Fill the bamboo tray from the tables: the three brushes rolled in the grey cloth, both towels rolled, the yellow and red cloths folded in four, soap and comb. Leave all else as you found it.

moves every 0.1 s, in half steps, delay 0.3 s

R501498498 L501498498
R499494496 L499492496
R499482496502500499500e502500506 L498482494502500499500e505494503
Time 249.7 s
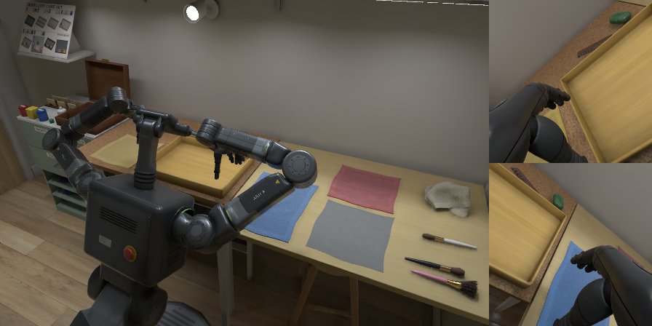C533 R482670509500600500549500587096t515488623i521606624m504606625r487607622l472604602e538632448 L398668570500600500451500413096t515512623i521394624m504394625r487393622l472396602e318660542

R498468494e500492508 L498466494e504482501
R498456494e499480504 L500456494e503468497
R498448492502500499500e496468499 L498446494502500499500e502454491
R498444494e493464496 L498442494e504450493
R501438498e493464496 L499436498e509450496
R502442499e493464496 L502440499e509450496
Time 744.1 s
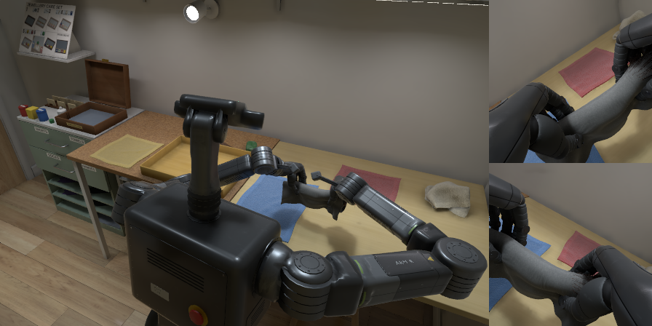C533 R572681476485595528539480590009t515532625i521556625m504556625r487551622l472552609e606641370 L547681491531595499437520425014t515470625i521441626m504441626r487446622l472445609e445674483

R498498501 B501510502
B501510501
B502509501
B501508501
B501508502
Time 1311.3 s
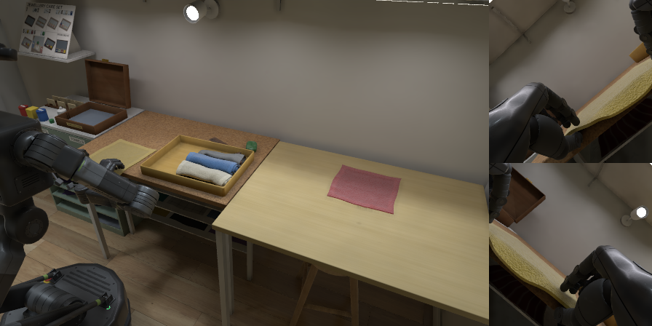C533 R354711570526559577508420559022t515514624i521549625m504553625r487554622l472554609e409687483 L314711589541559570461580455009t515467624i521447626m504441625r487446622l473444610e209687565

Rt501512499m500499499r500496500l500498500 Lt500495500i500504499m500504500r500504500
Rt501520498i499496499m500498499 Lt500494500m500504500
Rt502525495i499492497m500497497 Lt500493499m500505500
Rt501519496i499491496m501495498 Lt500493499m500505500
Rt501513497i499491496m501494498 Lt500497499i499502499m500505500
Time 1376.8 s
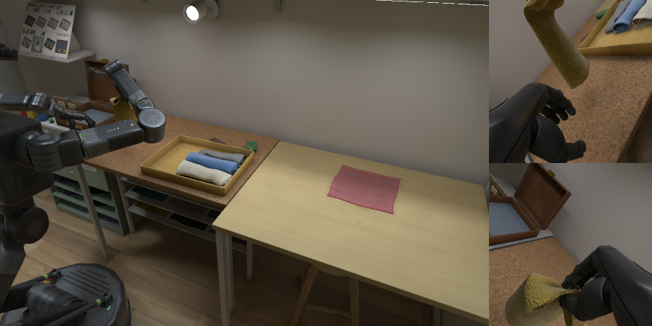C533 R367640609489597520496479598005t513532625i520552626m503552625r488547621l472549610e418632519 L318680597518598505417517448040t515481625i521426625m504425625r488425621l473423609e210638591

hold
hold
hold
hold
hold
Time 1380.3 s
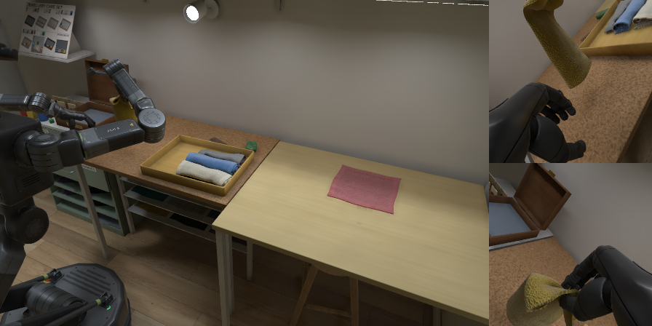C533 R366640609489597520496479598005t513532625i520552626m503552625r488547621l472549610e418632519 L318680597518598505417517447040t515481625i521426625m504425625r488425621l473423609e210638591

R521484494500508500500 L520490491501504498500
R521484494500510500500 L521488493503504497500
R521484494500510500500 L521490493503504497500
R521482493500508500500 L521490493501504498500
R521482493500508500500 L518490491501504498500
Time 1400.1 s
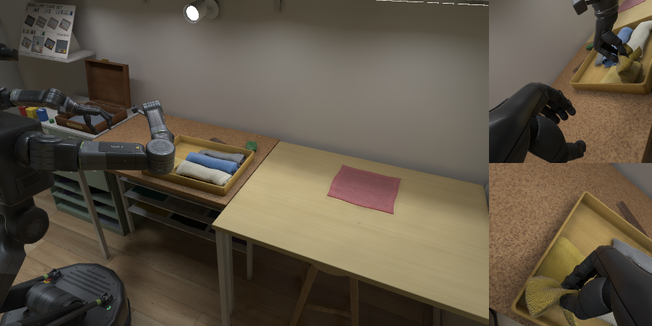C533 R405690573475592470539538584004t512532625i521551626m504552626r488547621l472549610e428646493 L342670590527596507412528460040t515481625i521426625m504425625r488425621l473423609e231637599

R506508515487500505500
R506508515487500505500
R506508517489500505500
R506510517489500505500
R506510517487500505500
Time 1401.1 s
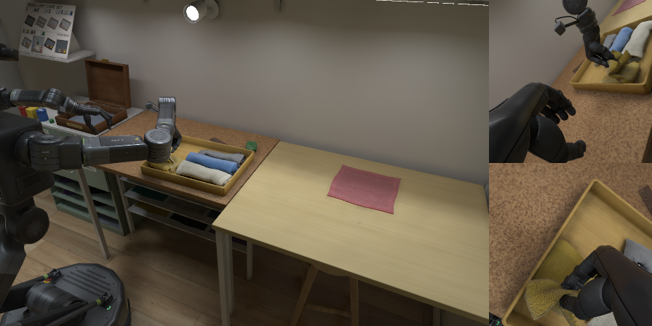C533 R409694582466580450533560573004t512532626i521550626m504552626r488547621l472549610e422646510 L342670590527596507412528460040t515481625i521426625m504425625r488425621l473423609e231637599

R504510514491500504500
R503508510492500502500
R502510508494500502500
R503510505494500502500
R503512505494500502500
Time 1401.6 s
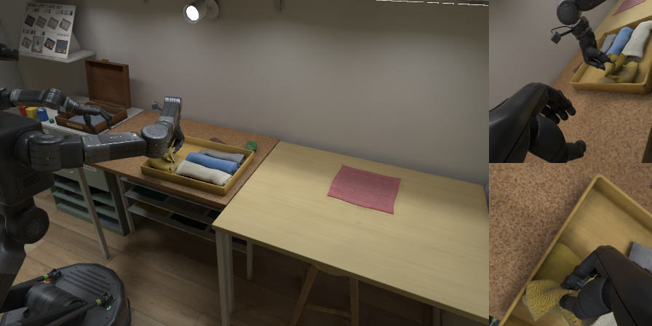C533 R410696585463574444531567567004t513531626i521550626m504551626r488547621l472549610e418646517 L342670590527596507412528460040t515481625i521426625m504425625r488425621l473423609e231637599

R502510506494500502500
R502510508494500502500
R502510508495500503500
R502510508
R502510506496500501500
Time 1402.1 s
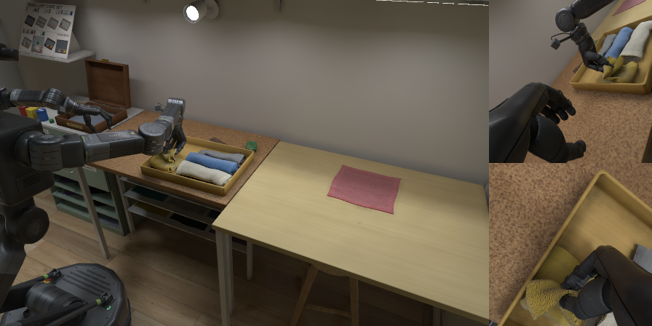C533 R411699587461570440530571564004t513531626i521550626m504551626r488547621l472549610e414646522 L342670590527596507412528460040t515481625i521426625m504425625r488425621l473423609e231637599

R501506504496500501500
hold
hold
hold
hold
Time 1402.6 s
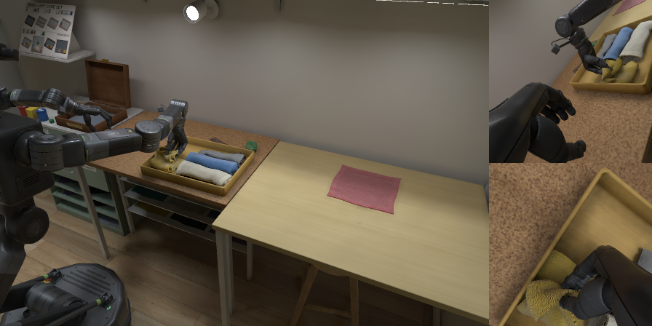C533 R412702589460567437528574561004t513531626i521550626m504551626r488547621l472549610e409647528 L342670590527596507412528460040t515481625i521426625m504425625r488425621l473423609e231637599

hold
R499498498507500496500t504524492
R502498499515500494500t503516495i500497498m500500498r499507501l499506501
R502498499518500491500t503500498i500515502m500513500r499515501l498519501
R502496499518500491500t502489499i500522500m500522500r500522501l498525500
R500496500518500491500t502485499i499520500m500517499r500517500l500520499
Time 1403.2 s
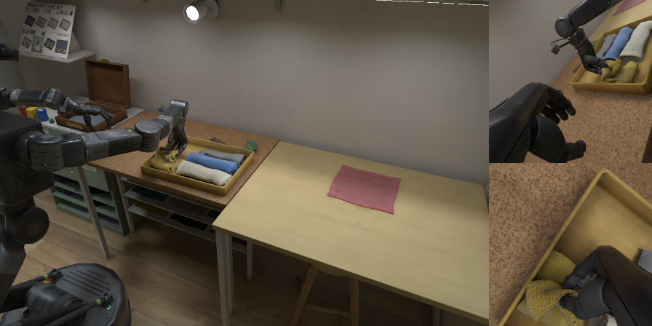C533 R412702589461568438528573562004t513531626i521550626m504551626r488547621l472549610e410647527 L342670590527596507412528460040t515481625i521426625m504425625r488425621l473423609e231637599

R502498499519500493500t501486500i499515498m500514499r501509499l501509499
R500498500517500494500t500494500i500506499m500505499r501508499l502505499
R502498499515500494500t500499500m500502500
R501496502515500494500i500499500r500505500
R502498501515502494500e513496480
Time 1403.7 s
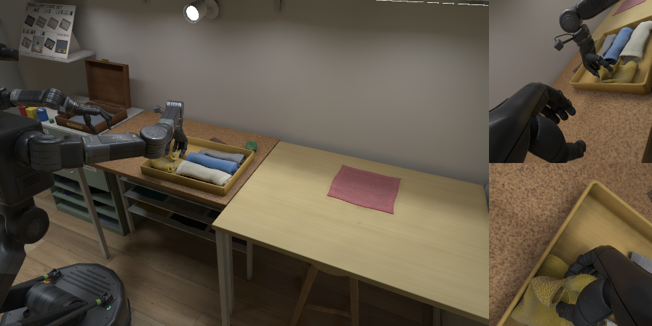C533 R413702590466579449533560572038t515520624i521573626m504572625r487569622l471574610e416648518 L342670590527596507412528460040t515481625i521426625m504425625r488425621l473423609e231637599

R501498504515500494500
R501498502513500495500
R501500502513500495500
R501498502513500495500
R501496502515500494500
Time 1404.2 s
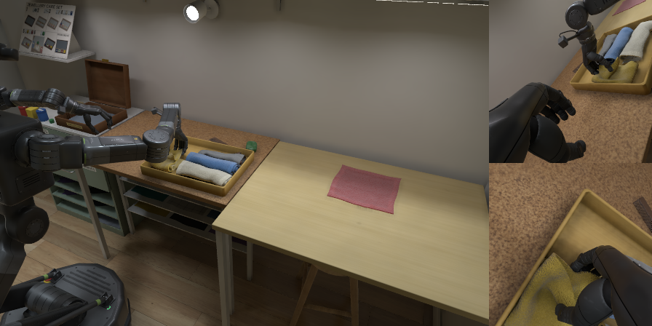C533 R414703591471587460537549579040t515519624i521574625m504575625r488575621l473577609e420648512 L342670590527596507412528460040t515481625i521426625m504425625r488425621l473423609e231637599

R501496502515500494500
R502498501515500494500
R501500502513500495500
R501498502513500493500
R501496504514500492500
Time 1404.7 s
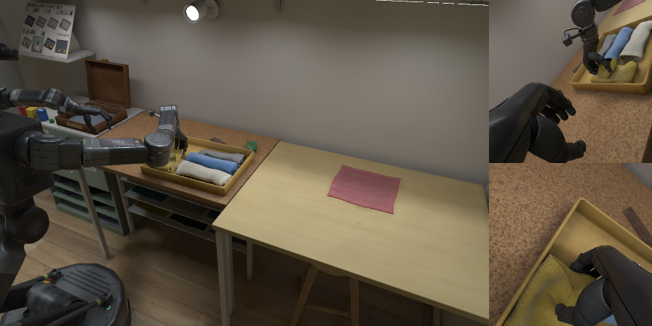C533 R415703592475592471539537584040t515519624i521574625m504575625r488575621l473577609e423649507 L342670590527596507412528460040t515481625i521426625m504425625r488425621l473423609e231637599

R503496503518500491500
R503496503521500493500
R502496506523500492500
R503496505524500490500
R502498506524500490500
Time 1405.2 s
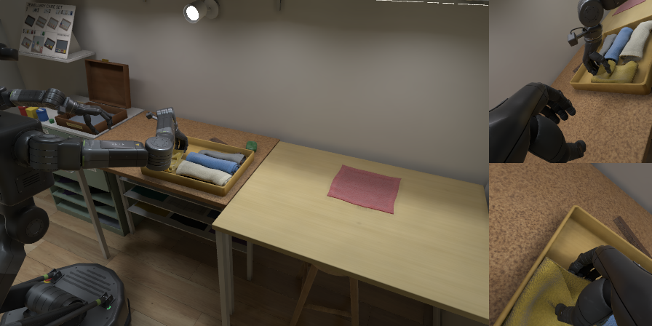C533 R416703594481597482541524588040t515519624i521574625m504575625r488575621l473577609e424651502 L342670590527596507412528460040t515481625i521426625m504425625r488425621l473423609e231637599

R503496505524500490500
R503496505522500490500
R503496505520500491500
R501498504515500494500
hold
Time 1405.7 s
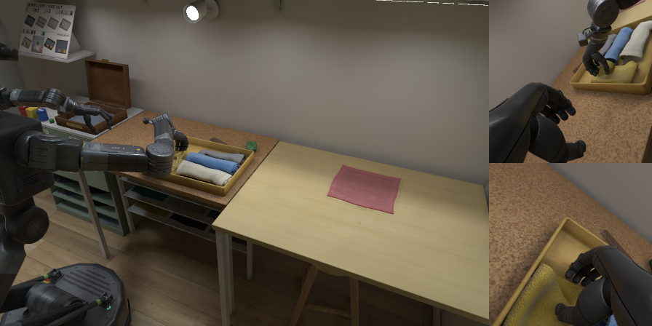C533 R417703596491599504542500591040t515519624i521574625m504575625r488575621l473577609e426653494 L342670590527596507412528460040t515481625i521426625m504425625r488425621l473423609e231637599

hold
hold
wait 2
R497488495498500501500
R496478491494500502500
R497470488494500502500
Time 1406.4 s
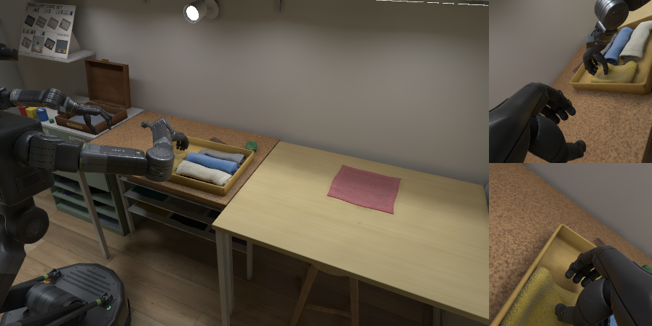C533 R418703598494599512542491591040t515519624i521574625m504575625r488575621l473577609e427654492 L342670590527596507412528460040t515481625i521426625m504425625r488425621l473423609e231637599

R495470489494500502500
R495470489495500503500
R495470489495500503500e505480503
R495470489494500502500
R497470490494500502500
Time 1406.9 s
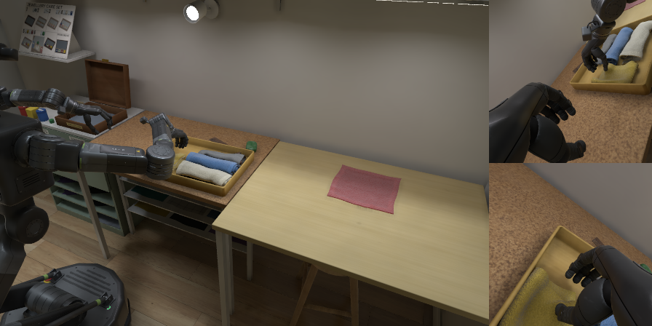C533 R417698595493599508542495591040t515519624i521574625m504575625r488575621l473577609e427652491 L342670590527596507412528460040t515481625i521426625m504425625r488425621l473423609e231637599

R506468490491500504500
R516464490489500505500
R521462493489500505500
R521464493489500505500
R521464493489500505500
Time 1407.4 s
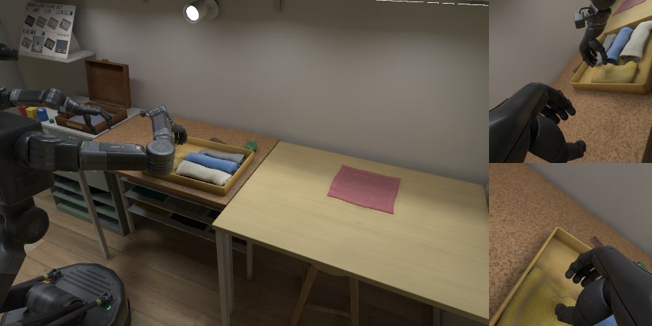C533 R418691593490599502542502591040t515519624i521574625m504575625r488575621l473577609e428648492 L342670590527596507412528460040t515481625i521426625m504425625r488425621l473423609e231637599

R520464491489500505500
R520462491489500505500
R518464491489500505500
R511474495492500502500
hold
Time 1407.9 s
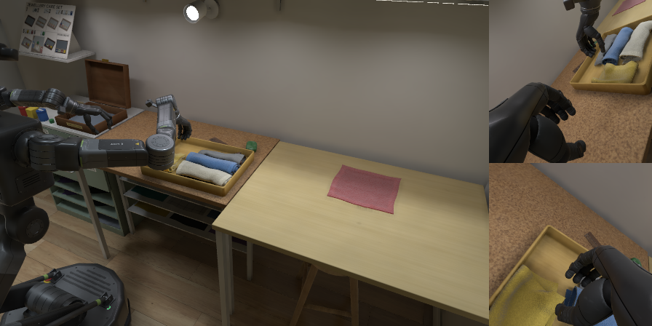C533 R423682591485599493541513590040t515519624i521574625m504575625r488575621l473577609e429644494 L342670590527596507412528460040t515481625i521426625m504425625r488425621l473423609e231637599

hold
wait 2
R495510503494500500500
R492522508490498501500
R488530511488498501500
R488528511487498499500
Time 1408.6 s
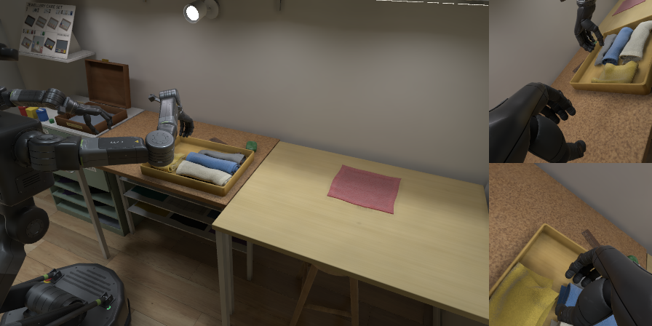C533 R425679590484598489541517589040t515519624i521574625m504575625r488575621l473577609e428641496 L342670590527596507412528460040t515481625i521426625m504425625r488425621l473423609e231637599

R488528509487500499500
R486528510487498499500
R486530510488498501500
R488528511487498499500
R488528511487500499500
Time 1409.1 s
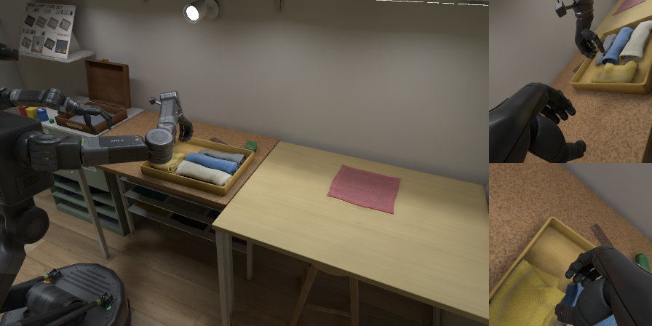C533 R423686592483596478540527587040t515519624i521574625m504575625r488575621l473577609e425643504 L342670590527596507412528460040t515481625i521426625m504425625r488425621l473423609e231637599

R488528509487498499500
R488528509488498501500e481500532
R490526509490498501500
R491520506494500500500
R496516501496500499500
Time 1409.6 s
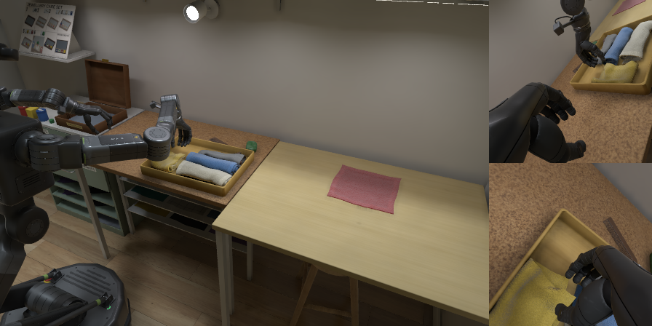C533 R421693594483593468539536585040t515519624i521574625m504575625r488575621l473577609e422645510 L342670590527596507412528460040t515481625i521426625m504425625r488425621l473423609e231637599

R498512499
R499510498498500501500
R499512496
R499512498
R498512499500500500500
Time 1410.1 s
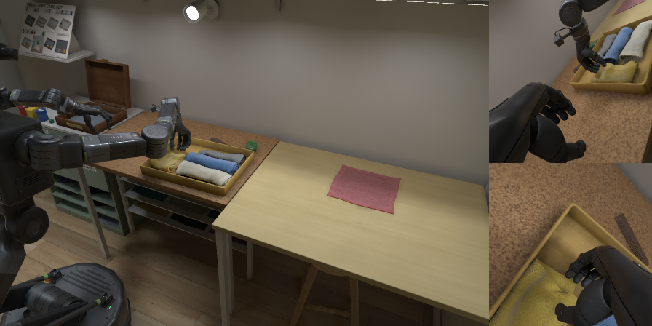C533 R419699596483591462538541583040t515519624i521574625m504575625r488575621l473577609e419645515 L342670590527596507412528460040t515481625i521426625m504425625r488425621l473423609e231637599

R498512499498500501500
R497512497
R497510497498500501500
R499510498
R499510498
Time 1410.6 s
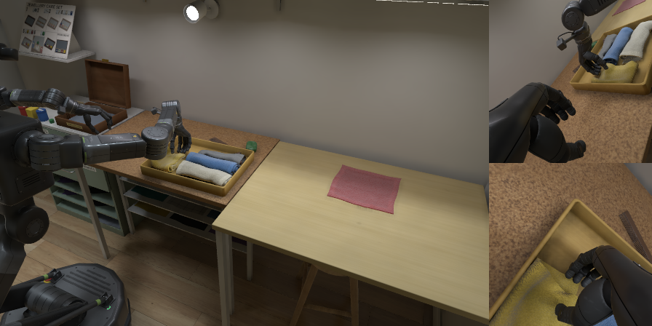C533 R419703595483590461538543582040t515519624i521574625m504575625r488575621l473577609e418647515 L342670590527596507412528460040t515481625i521426625m504425625r488425621l473423609e231637599

hold
hold
hold
R499498496
R498500494
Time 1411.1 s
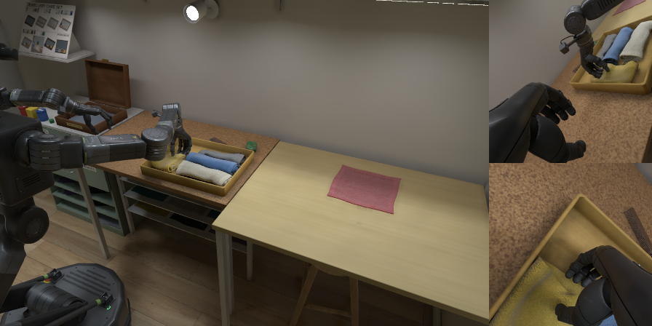C533 R419705595482590460538543582040t515519624i521574625m504574625r488575621l473577609e418648515 L342670590527596507412528460040t515481625i521426625m504425625r488425621l473423609e231637599

R500500494
R504500493
R506498492498500501500
R506498490
R504498493
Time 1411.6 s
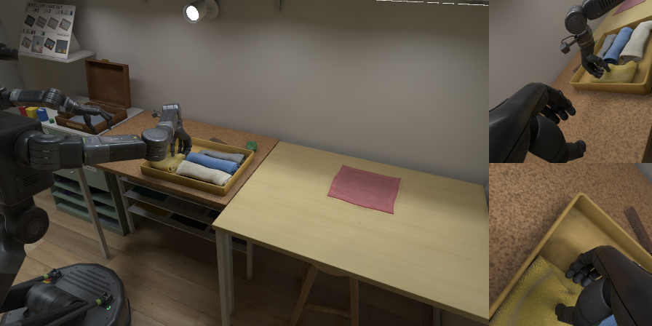C533 R419705594482590460538543582040t515519624i521574625m504574625r488575621l473577609e418648515 L342670590527596507412528460040t515481625i521426625m504425625r488425621l473423609e231637599

R504498493
R506498492
R506498490i501501500
R506498490
R504498493
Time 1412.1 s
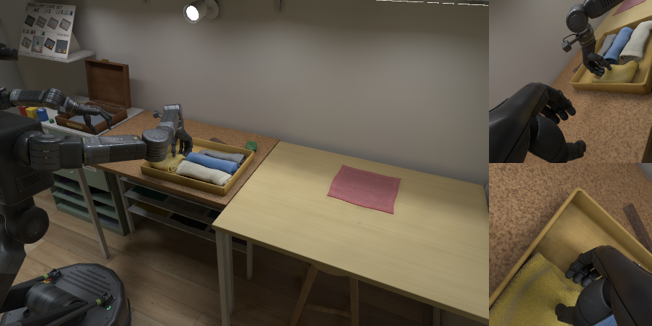C533 R421705593482590460538544582040t515519624i521574625m504574625r488575621l473577609e419648514 L342670590527596507412528460040t515481625i521426625m504425625r488425621l473423609e231637599

R504498493
R504498493
R503492495502500499500
R500486500i499501500
R499480502504500499500
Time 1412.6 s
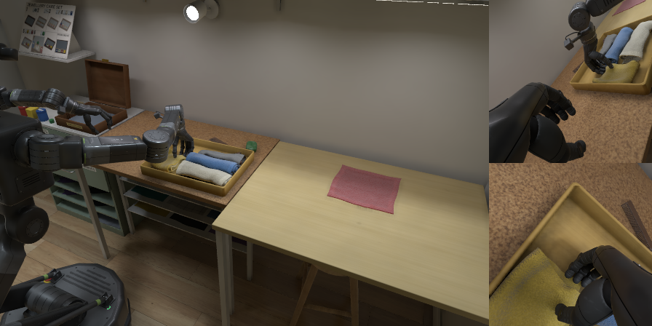C533 R422705591482590460538544582040t515519624i522574625m504574625r488575621l473577609e420648512 L342670590527596507412528460040t515481625i521426625m504425625r488425621l473423609e231637599

R499480502504500499500i499500500
R499480502504500499500
R499478502504500499500i500499500
R502470501508500498500
R507460496512502499500
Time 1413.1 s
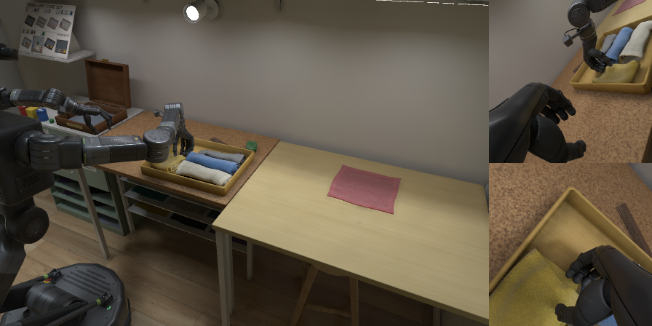C533 R423702591483591462538542583041t515519624i521575625m504574625r488575621l473577609e421648511 L342670590527596507412528460040t515481625i521426625m504425625r488425621l473423609e231637599

R511452495516502500500
R511452493516502500500
R511452495515502500500e516482473
R509452496515502500500
R511452495514502498500
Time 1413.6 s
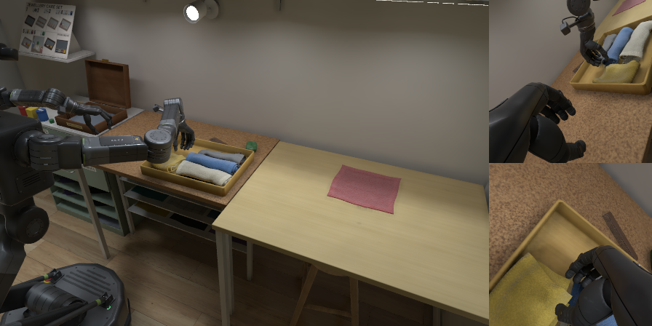C533 R425694592483594470539534586040t515519624i521574625m504574625r488575621l473577609e423646507 L342670590527596507412528460040t515481625i521426625m504425625r488425621l473423609e231637599

R509452494516502498500
R509452494516502500500
R509456494515502500500
R505470497
hold
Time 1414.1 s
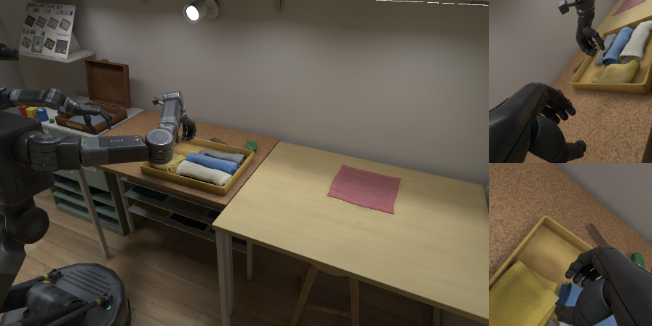C533 R428682591484597485541521589040t515519624i521574625m504574625r488575621l473577609e427642498 L342670590527596507412528460040t515481625i521426625m504425625r488425621l473423609e231637599

hold
R498498499
hold
R486498502502498499500t500495500i500505500m500505500r500505500l500505500 L498500507498498501500t500505500i500495500m500495500r500495500l500495500
R466498511504498501500 L496504524493490504500
R447498520504496501500 L494508541491484506500
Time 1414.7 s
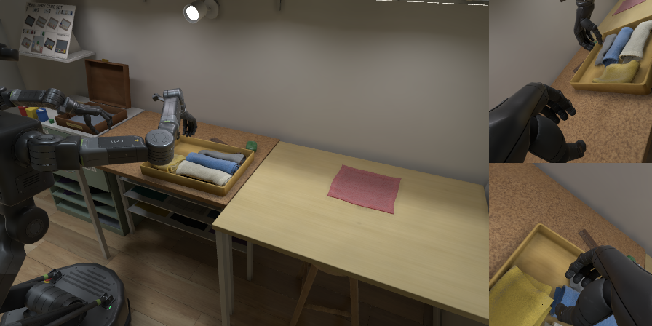C533 R429679591484598488541518589040t515519624i521574625m504574625r488575621l473577609e428641497 L342670590527596507412528460040t515481625i521426625m504425625r488425621l473423609e231637599

R440498524504496501500 L494508547489482507500
R438500524 L494508547489482505500
R440500522504496501500e490500525 L495506545491482504500
R440498522 L495508543491482506500
R443496521504496501500 L495508543491482506500
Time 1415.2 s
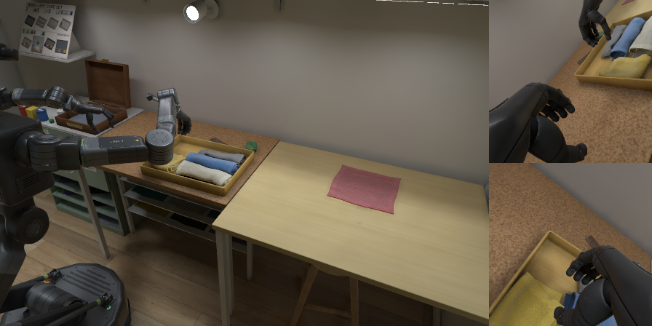C533 R419679595483598491539515591050t515514624i521579625m504579625r488580621l473582609e427642501 L341672598523597503416521450050t515485625i521421625m504421625r488421621l473418609e232637599

R441498521504496501500 L495508545489482505500
R441500521504496501500 L493508545489482505500
R440498522504496501500 L493508545489482507500
R440500522504494501500 L495508545491482506500
R441498521 L495508545491482506500e516492504
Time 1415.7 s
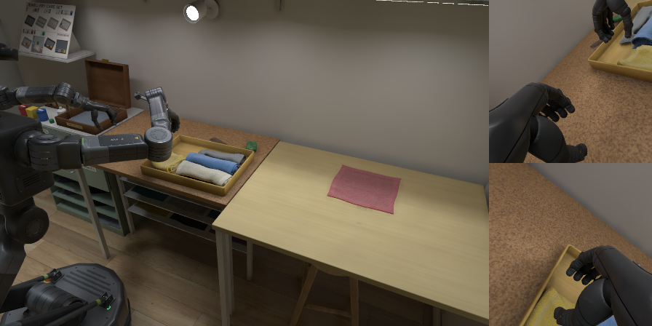C533 R406679600483598493536513592050t515514624i521579625m504579625r488580621l473582609e424643505 L340674608518598498423513438050t515485625i521421625m504421625r488420621l473418609e234636600

R441500521504496501500 L495508545491482504500
R441498521504496499500e481498532 L495508545491482504500
R441498521504496501500 L495508545491482506500
R441496521504496501500 L495508545489482507500
R443500521504496501500 L493508545489482507500
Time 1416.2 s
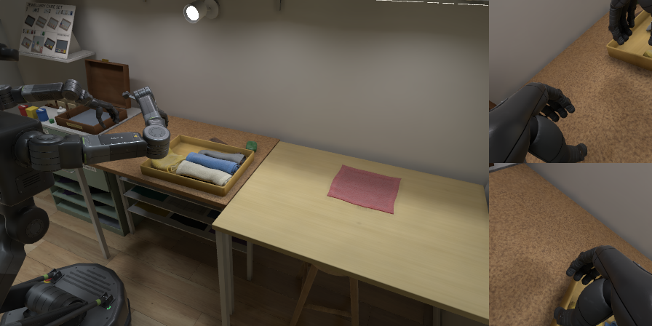C533 R392679607483598495533510594050t515514624i521579625m504579625r488580621l473582609e421644513 L339677619514599492433503426050t515485625i521421625m504421625r488420621l473418609e237636600

R455498516 L494506534493486504500
R473498509 L498502517
hold
L499496498
hold
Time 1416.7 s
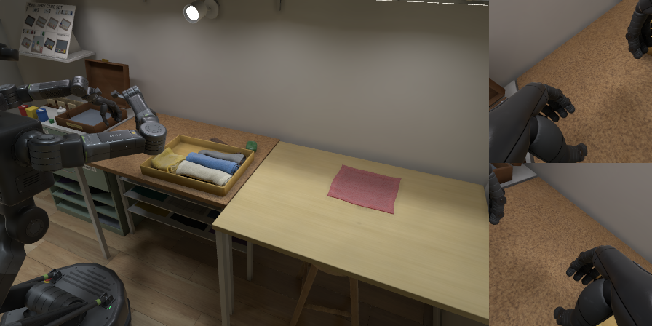C533 R378680613483598498530508595050t515514624i521579625m504579625r488580621l473582609e415645521 L338679630510598485445493417050t515485625i521421625m504421625r488420621l473418609e242635601

hold
hold
R501498498
hold
R501498498
hold
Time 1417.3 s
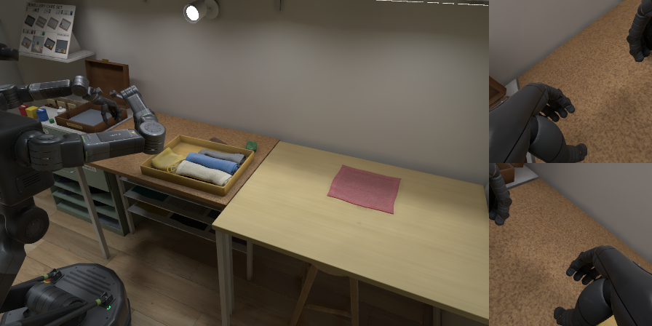C533 R378679613483598498530507595050t515514624i521579625m504579625r488580621l473582609e415645521 L338679631510598485445493417050t515485625i521421625m504421625r488420621l473418609e242635601

hold
B500499500
B500495500
B499490500
B499485500
B499480499
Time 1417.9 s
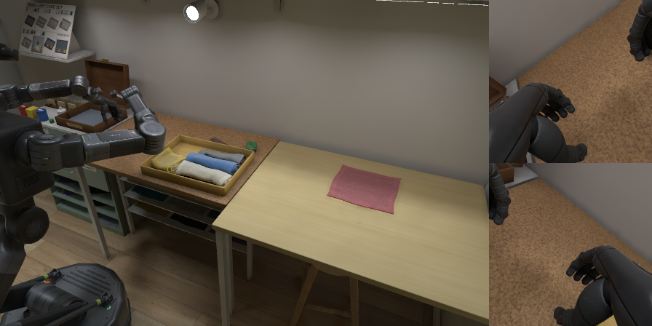C533 R378680613483598498530507595050t515514624i521579625m504579625r488580621l473582609e416645521 L339679631510598485445493417050t515485625i521421625m504421625r488420621l473418609e242635601

B498474499
B498469499
B498465500
B498461499
B497456499
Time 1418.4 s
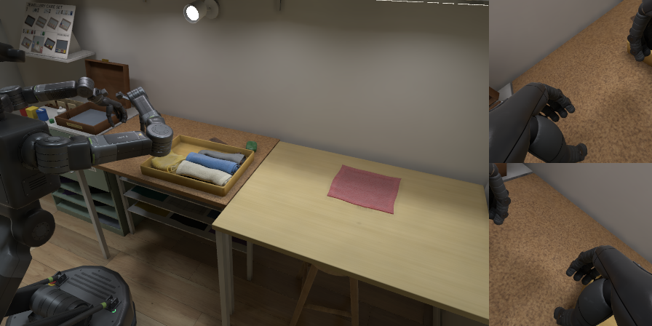C533 R389680607483598498530507595050t515514624i521579625m504579625r488580621l473582609e426645515 L349679625510598485445493417050t515485625i521421625m504421625r488420621l473418609e253635595

B496451499
B496447499
B496444499
R501498498 B496441499
B496438499
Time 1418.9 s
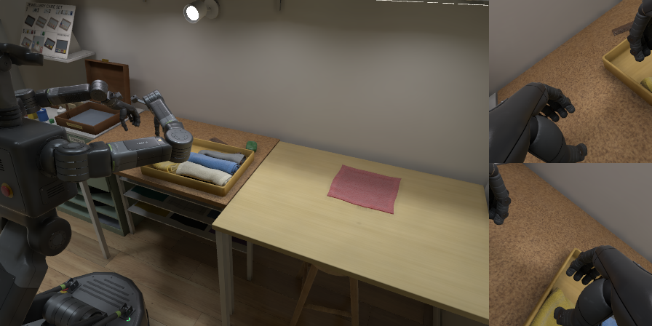C533 R410680595483598498530507595050t515514624i521579625m504579625r488580621l473582609e447645503 L370679613510598485445493417050t515485625i521421625m504421625r488420621l473418609e274635584

B496435499
B496432499
B496430498
B495428498
B495426498
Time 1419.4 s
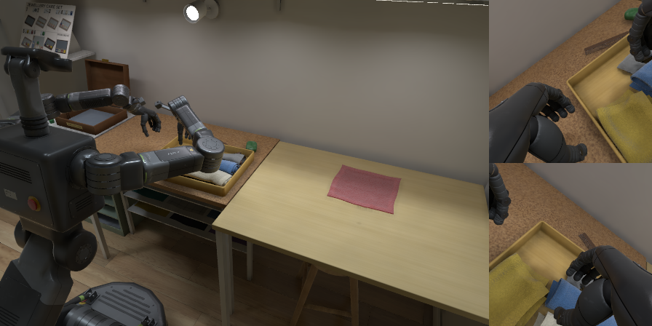C533 R439680579483598498531507595050t515514624i521579625m504579625r488580621l473582609e476645487 L400679597510598485445493417050t515485625i521421625m504421625r488420621l473418609e303635568

B495425499
B495424499
B495424499
B495425498
B495425498
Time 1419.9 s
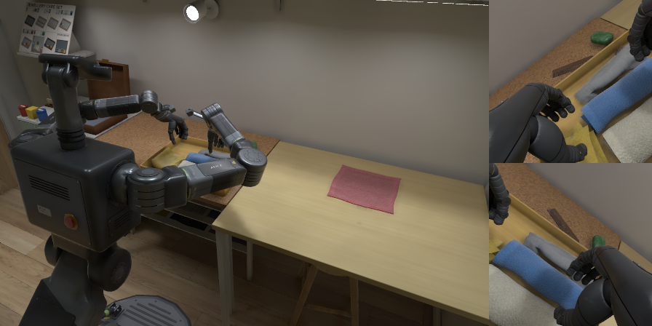C533 R474680560483598498531507595050t515514624i521579625m504579625r488580621l473582609e510645467 L434679578510598485444493417050t515485625i521421625m504421625r488420621l473418609e338635550

L498498499500498500500 B495424498
B495425499
B495427499
B495429499
B496432498
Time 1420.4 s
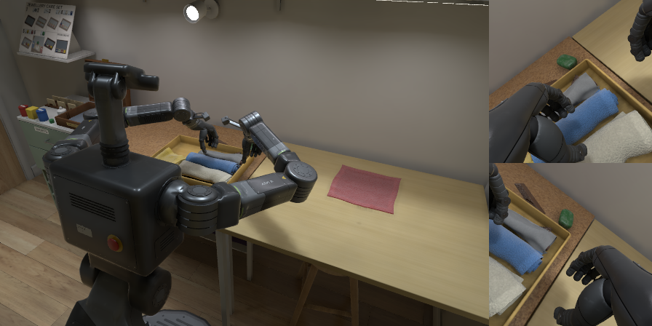C533 R505680542483598498532507595050t515514624i521579625m504579625r488580621l473582609e537645451 L466679560510598485444493417050t515485625i521421625m504421625r488420621l473418609e366635535

B496434498
B496436499
B496439499
B496442499
B496446499
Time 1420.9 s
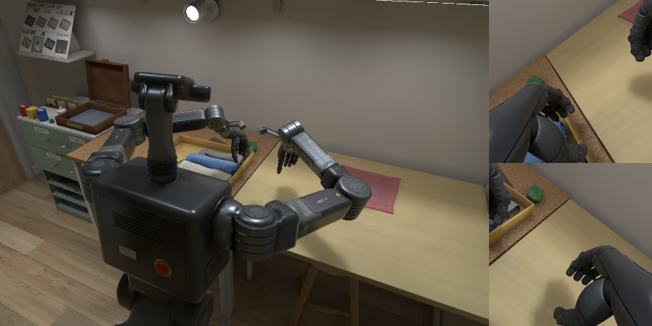C533 R538680523482598498532507594050t515514624i521579625m504579625r488580621l473582609e570645432 L499679542510598485444493417050t515485625i521421625m504421625r488420621l473418609e398635517

B497450499
B497455499
B497459499
B498464500
B498468499
